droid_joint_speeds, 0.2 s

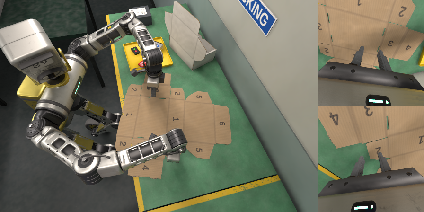R joints 109 28 -107 59 113 -89 28, 569 -206 63, 0 10 -100, -1 100 10, 40. L joints 114 23 -94 85 -66 94 -117, 454 60 127, 0 -6 -100, -1 100 -6, 40. Torso joints 220. Base. Camera 537 -459 881, -6 50 -86, 99 12 1

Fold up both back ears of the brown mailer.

[-0.01, 0.00, 0.00, 0.01, -0.01, 0.01, 0.00, 0.63, -0.14, 0.49, -0.20, -0.12, -0.14, -0.12, -0.62, 0.64, 0.008, 0.000, 0.000, 0.00]
